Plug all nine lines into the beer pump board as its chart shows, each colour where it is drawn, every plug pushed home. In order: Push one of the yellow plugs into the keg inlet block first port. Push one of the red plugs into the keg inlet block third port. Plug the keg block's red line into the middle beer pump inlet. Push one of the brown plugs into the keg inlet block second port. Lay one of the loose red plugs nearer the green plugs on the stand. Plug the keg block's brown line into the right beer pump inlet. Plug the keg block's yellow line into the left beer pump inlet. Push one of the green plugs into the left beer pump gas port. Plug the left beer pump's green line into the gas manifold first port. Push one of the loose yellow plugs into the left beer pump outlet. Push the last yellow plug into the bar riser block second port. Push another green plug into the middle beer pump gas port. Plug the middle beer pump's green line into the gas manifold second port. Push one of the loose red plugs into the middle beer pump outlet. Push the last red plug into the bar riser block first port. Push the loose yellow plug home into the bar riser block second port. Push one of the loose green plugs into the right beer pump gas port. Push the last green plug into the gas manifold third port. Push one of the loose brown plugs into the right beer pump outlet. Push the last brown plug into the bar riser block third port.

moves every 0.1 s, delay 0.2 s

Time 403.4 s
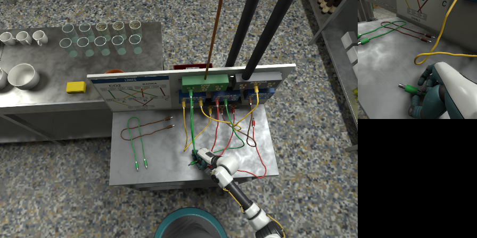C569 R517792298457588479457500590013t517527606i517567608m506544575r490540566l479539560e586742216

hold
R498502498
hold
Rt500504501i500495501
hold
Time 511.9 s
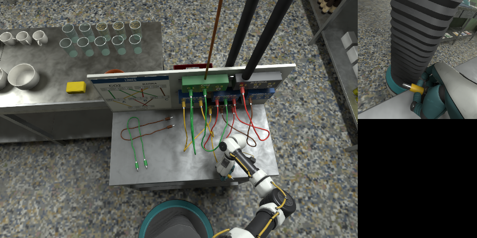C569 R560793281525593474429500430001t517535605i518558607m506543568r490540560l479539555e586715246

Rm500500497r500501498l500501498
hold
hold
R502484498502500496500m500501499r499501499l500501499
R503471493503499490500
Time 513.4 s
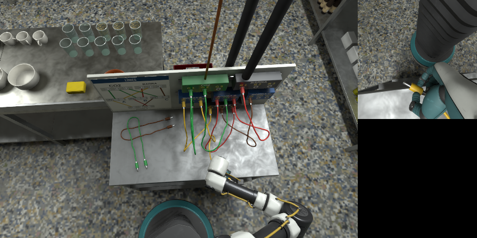C569 R555778282548574548473564428003t519534605i518558607m506545562r490543555l478542550e596709233

R501479511522510496500t503521488i505480486
R506488504518523498500
R508496498515530501500t502521488
R508500495513532502500t502517491i504483489
R507502493512532502500t501512494i503486492m500500499r500501499l500501499
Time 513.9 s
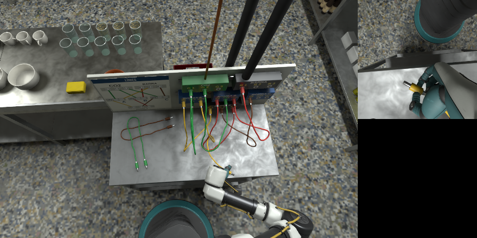C569 R558770286565555553461584461002t518535605i518558607m506546562r490543556l478542551e596712227

R506503492512532502500t501508496i502490495
R505503492512532503500
R505503492512532503500m500500501
R504503492512532503500
R503503492512531503500
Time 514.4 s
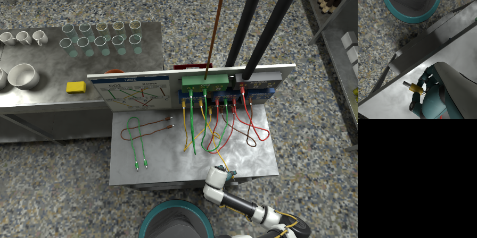C569 R562771281582551525447585500003t518534606i518559608m506546562r490544555l478543550e595714224

R503503492513531503500
R503503492514531503500r500500501l500499501
R502502493515531502500
R501501494515530502500
R501501494516530502500
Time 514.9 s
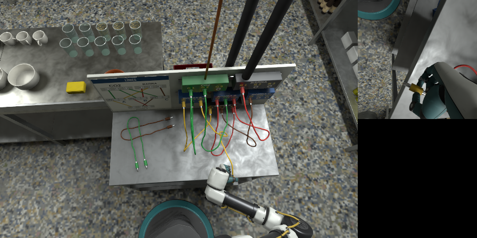C569 R565774276583554489457576549003t518534606i518559608m506546562r490544556l478542551e596713223

R501500495517530503500
R500499497518529503500
R499498500519527503500
R498497502521527503500
R497495505522526504500
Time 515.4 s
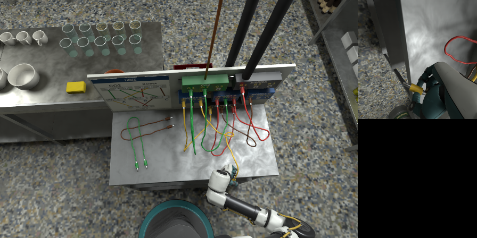C569 R565774273571564470483557581003t518534605i518559608m506546562r490544556l478542551e597712221

R495493508524525505500t500510495i502488494
R495491511525523506500
R494490512526522507500
R493488514526520507500
R492486516527519508500
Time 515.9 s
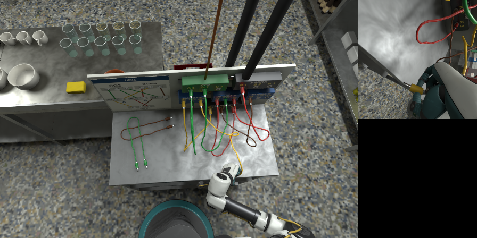C569 R563772277552581474517521596003t517534605i518559608m506546562r490544556l478542551e597713218

R491483518527518509500t502512495i503487493
R490480519528516510500t502511495
R489478519529515510500i501488493
R489475519530514511500t502512495i497488493l501500500
R489473518529513511500
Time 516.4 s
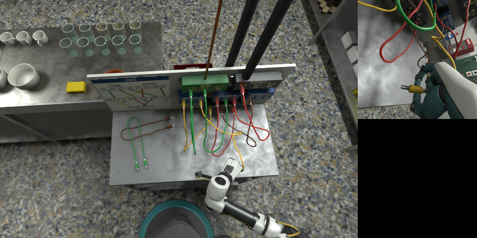C569 R559764287533594502545482588003t517534605i523558608m506546562r490544556l478542551e594717213

R489470518529512511500t502511495
R489471516528510511500t502512494i503487492
R490472513525508510500t502515493i503485491
R491474511522507509500t502517491i503482489
R492476509519505507500i502483489
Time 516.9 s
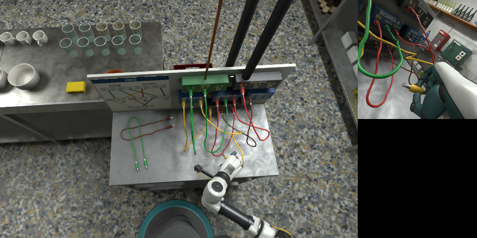C569 R554750296519589541565457562003t517534606i520558609m506546562r490544556l478542551e589722210

R493480506516504506500t503511495i502487493m500500499r499500499
R495487503510502504500
Ri498488493
Ri493491494m500500501
hold
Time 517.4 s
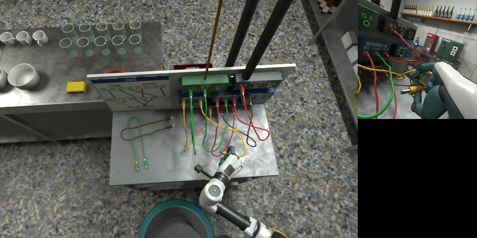C569 R552742300514580559573451548001t515535605i526557609m506546562r489544555l478542551e587725208

Ri500487492
hold
hold
hold
hold
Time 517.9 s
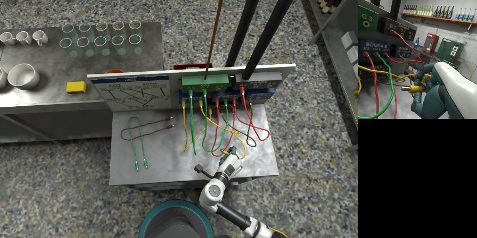C569 R552742300514580559573451548002t516535605i525558609m506546563r489544555l478542551e587725208

hold
hold
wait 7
B498496492
B495490475
B491483458
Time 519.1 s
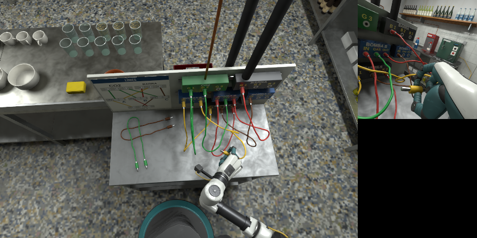C569 R553742299515580559573451548002t516535605i525558609m506546563r489544555l478542551e588725208

B488479448
B489479450
B492484462
Rt504512494i497486490 B496492481
R492497501500501499500t504515493i497484489
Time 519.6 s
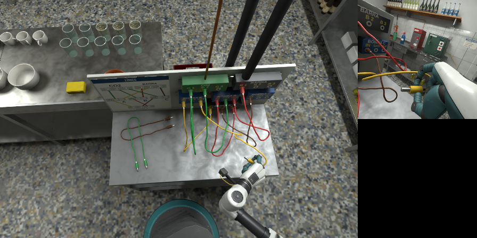C569 R583743289523580556580452536002t515535605i525558609m506546563r489544555l478542551e601724193

Rt505517491i500481486
Rt504514493i503484490m500500499
Rt503511495i502487492
hold
hold
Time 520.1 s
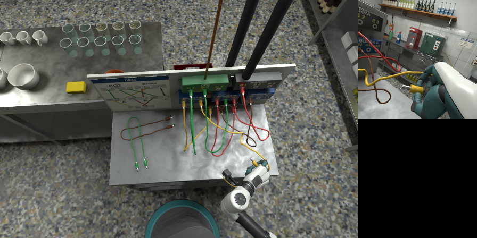C569 R582742288525580555580451534002t516535605i518558609m506546562r489544555l478542551e601726192

hold
hold
hold
hold
hold
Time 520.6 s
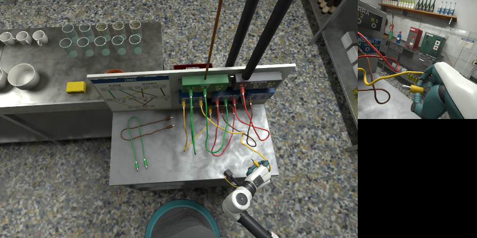C569 R583742288525580555580451534003t515534606i518558609m506546562r489544555l478542551e601726192

hold
hold
hold
hold
hold
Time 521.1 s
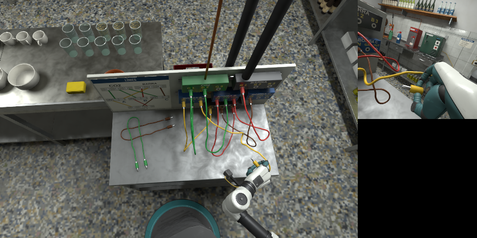C569 R583742288525580555580451534003t516534606i518558609m506546562r489544555l478542551e601725192

hold
hold
hold
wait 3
R498493514500502503500
R499486529500504506500
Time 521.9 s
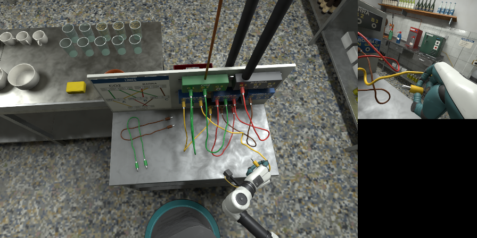C569 R583742288525580555580451534003t515534606i518558609m506546562r489544555l478542551e601726192

R499477545500506508500t504513494i503486491m500500501
R500471552501507509500t503515493i503484490
R502466557502508510500t504517491i504482488
R504464559503509511500t504520489i504480486
R505466561503510514500t505521488i505478485
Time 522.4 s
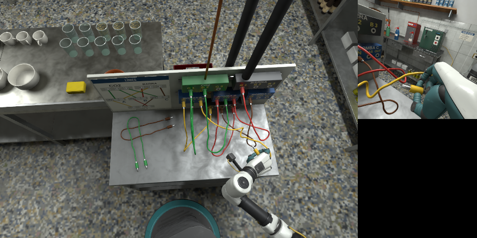C569 R583734306520582554588461527003t515534606i518558609m506546563r489544555l478542551e603723219

R505468563503511518500t505523486i505477483
R505468563500507520500
R505468561498503520500
R504477550494502520500
R502491537492502521500
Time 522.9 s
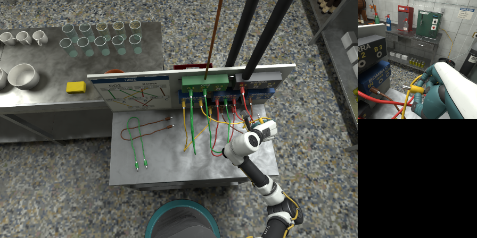C569 R586719336505584553598486513002t515535605i518558609m506546563r489544555l478542551e592720248

R497504525491503521500
R495509520493504518500
R493512519494503513500
R493512520496502508500
R495508514498500504500t505521487i505478484
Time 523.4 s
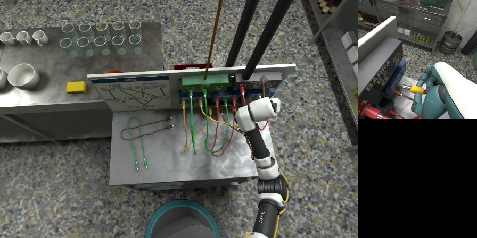C569 R585718352478588543598521508002t515535605i518558609m506546563r489544555l478542551e582714263

R497502506t504517491i504482488m500500499l500501499
Rt504513494i503486491m500500498
Rt503511496i502487493m500500499
Rt503511495
Ri503487492m500500501l500499501
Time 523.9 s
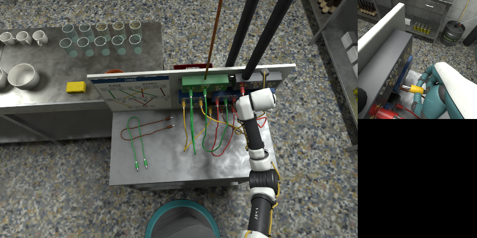C569 R583721356473588540596526507003t516534606i518558609m506546561r489544555l478543550e577714266

hold
R500498498
hold
R501497498
hold
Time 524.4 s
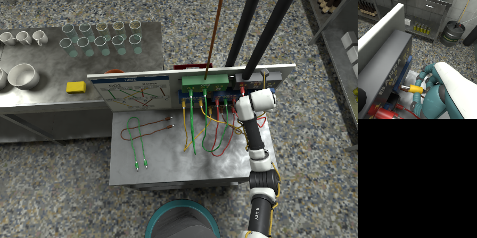C569 R583721356474588540596526507003t517534606i522558609m506546562r489544555l477542551e578714266

hold
hold
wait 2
R498498502499507500500
R497498506498513500500
R495499509498516500500t502513494i499486491r500500501l501500500
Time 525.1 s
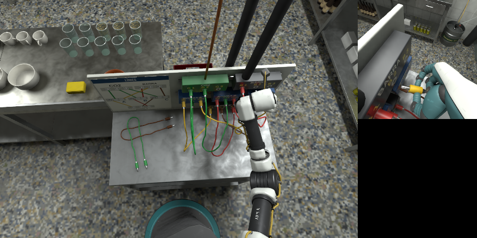C569 R584721356474588540596526506003t517534606i522558609m506546562r489544555l477542551e576714266

R495499509498515499500t503511495i499487492
R497499505498510499500
hold
hold
hold
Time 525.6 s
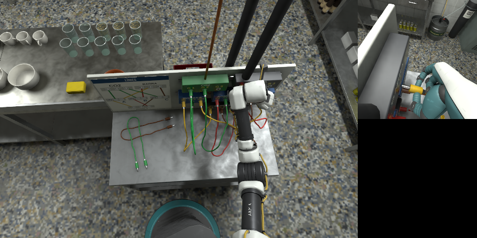C569 R582721360483589541595526484003t517534606i521558609m506546562r489544556l478542551e564711273

hold
hold
R498498499
hold
hold
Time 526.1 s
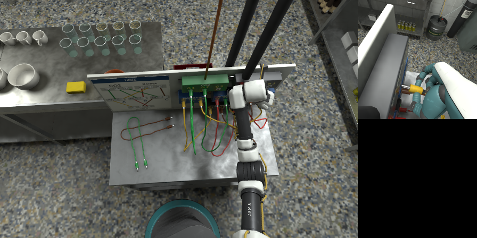C569 R583721360483589542595525484003t517534606i521558609m506546562r489544556l478542551e564711273

hold
hold
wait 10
R498499498
R498500498
R498500499
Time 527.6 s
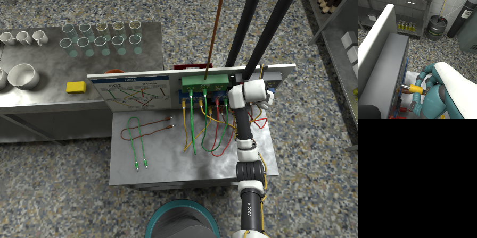C569 R583721360483589542595525484003t518534606i521558609m506546562r489544556l478542551e564712273

hold
R499498500
R499497501
R499497503
R499497504
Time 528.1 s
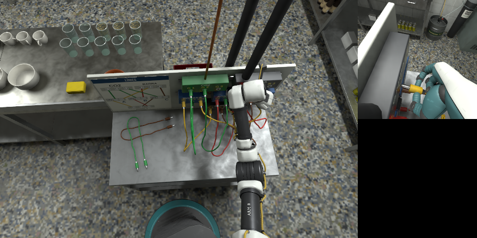C569 R582721361483589542595525484003t518534606i521558609m506546562r489544556l478542551e563711274

hold
hold
Rt503514494i500485490
Rt503516492i500483488
Rt503512495i501486491r500500499
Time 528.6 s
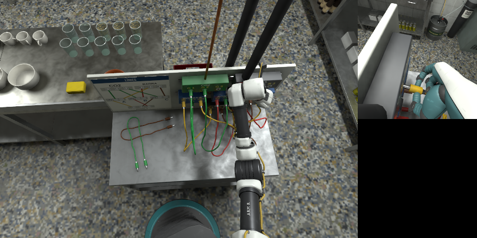C569 R582721362483589542595525484003t517534606i520558609m506546562r489544556l478542551e562710275

Ri502487492
hold
Rt503514494i503485491
R501498499501500500500t503513494i502486491
R501497499504497500500
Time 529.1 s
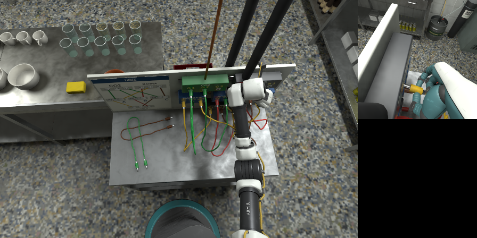C569 R582721362483589542595525485003t517534606i519558609m506546562r490543555l478542551e562711275

R501496498507494500500
R502495498509492500500t502515493i503484490
R502494499508493500500t502518491i504482488
R500495499506495500500t502520489i504480486
Rt504522487i505478484
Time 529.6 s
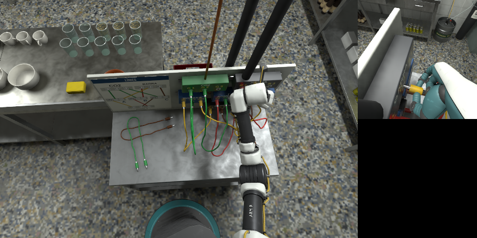C569 R583720362479584549596526496003t516534606i518558609m506546562r490543555l478542550e569714270

Rt504523485i505477482
hold
Rt504523486
hold
hold
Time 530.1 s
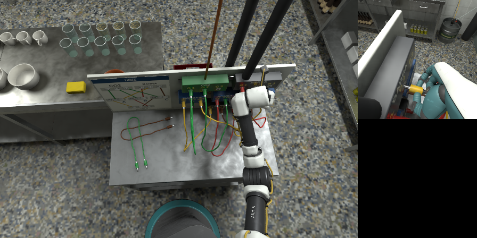C569 R583720362478584550596526498002t516535606i518559609m506546562r490543555l478542550e571715269

hold
R499495500
R499495501
R499495503
R498496505
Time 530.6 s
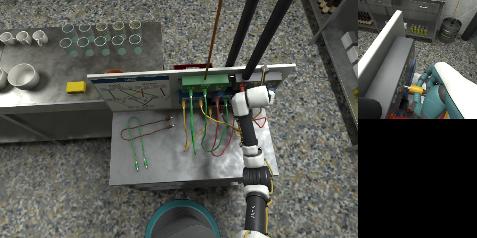C569 R583720362478584550596526498002t516535606i518559609m506546562r490543555l478542550e571714269

R497495508500501500500
R497495510500502500500
R496495512500503500500
R496495511500504499500
R495495513500503499500
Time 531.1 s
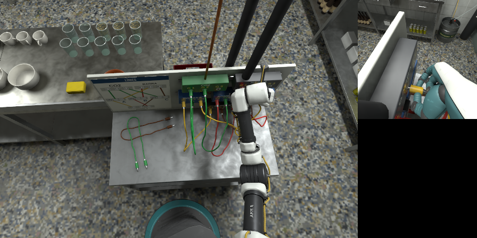C569 R583719365479584550596527495002t515535606i518559609m506546562r490543555l478542550e566712272

R495496513500502499500
R495496514501501500500
R495497511501500500500
R496496503502498500500
R497497497502496500500
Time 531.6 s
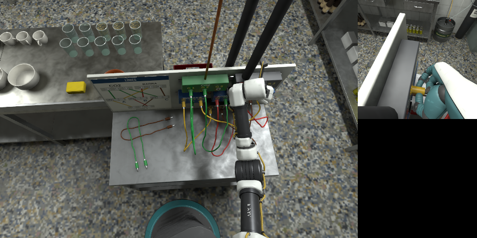C569 R583719367482585550596526490001t511536605i518559609m506546562r490543555l478542550e562710275

R497497496501496500500
R497497496
hold
hold
hold
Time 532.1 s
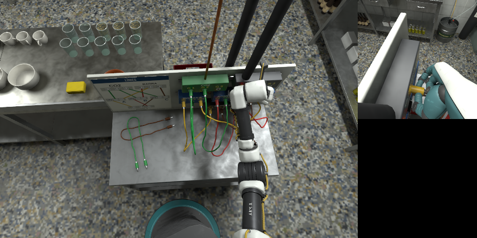C569 R583719367480584550596526494002t514536606i519559609m506546562r490543555l478542550e565712273

Rt506520487i504479485m500499501r500499501l500500501
Rt505510494i502489492m500499505r500498504
Rt504497500i500503498m500500508r500498507l501498504
Rt503492502i499507499m500499510r500498508l501498505
Rt502490503i498507499r500499503l500498505
Rt500494501i498505499r500500502l500499504
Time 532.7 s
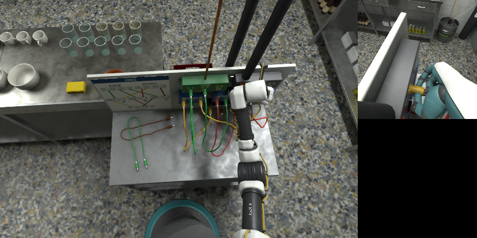C569 R582719367480584550596526494004t517534606i519562608m506545569r490541561l479540553e565712273

Ri499502500r500500502l500500504
Rt500501498i500499500l500500505
R502493494t500501499r500500502l500500505
R506481487500501500500m500500501
R507467478501500500500
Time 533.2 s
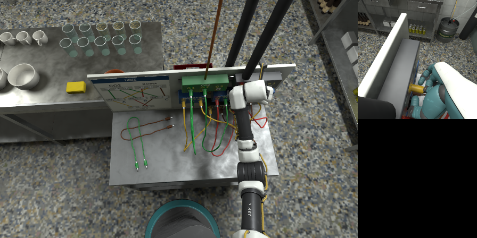C569 R582719366480584550596526494014t517527606i517567608m506544574r490540565l479539560e565712273

R503458471502497499500l500500499
R490463472503489494500
R471478478505480489500l501500498
R455491483507473485500
R447496482508470484500l500500498
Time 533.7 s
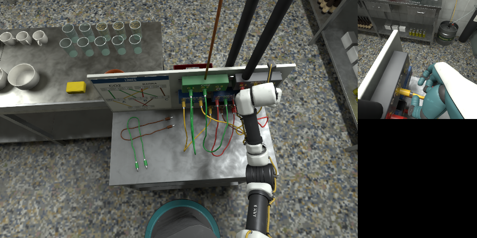C569 R582704356480584551598522503013t517528606i517567608m506543575r490540566l478539562e574712269

R447497477508470484500
R449497472509470484500
R449496468509470484500
R448496464508469484500
R447497464507469485500
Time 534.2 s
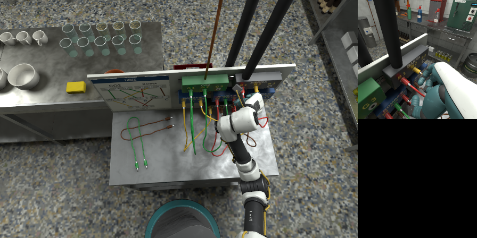C569 R558703345477582552586492550013t517528606i517567608m506543575r490540566l478539560e569727258

R445499465506468486500
R441501474503468487500
R436504485500468488500
R431507497496468488500
R429511505494468488500
